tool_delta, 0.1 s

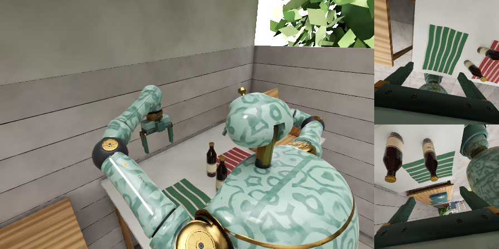R 211 505 856, -54 71 -46, 63 -2 -78, 110. L -139 432 697, 4 100 -5, 77 0 63, 110. Base. Camera 827, -2 44 90, 100 5 0

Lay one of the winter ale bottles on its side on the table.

R514500514500500500500 L508501527500498500500
